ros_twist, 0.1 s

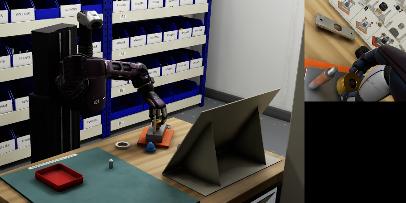R 476 -178 77, 0 0 -100, 96 -27 0, 32, tips 13 16 105, 20 60 105, 5 61 106, -8 34 55, -17 33 49. Base. Camera 1176 -1876 759, -37 87 -31, 91 40 4

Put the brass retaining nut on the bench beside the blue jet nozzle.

twist: {linear: {x: -0.005, y: -0.005, z: -0.008}, angular: {x: 0.01, y: 0.00, z: 0.43}}
gripper: {position: 0.030}
thumb: {thumb_x: 0.000, thumb_y: 0.000, thumb_z: 0.000}
index: {index_x: 0.000, index_y: 0.000, index_z: 0.000}
middle: {middle_x: 0.000, middle_y: 0.000, middle_z: 0.000}
ring: {ring_x: 0.000, ring_y: 0.000, ring_z: 0.000}
little: {little_x: 0.000, little_y: 0.000, little_z: 0.000}
cmd_vel: {linear: {x: 0.000, y: 0.000}, angular: {z: 0.00}}
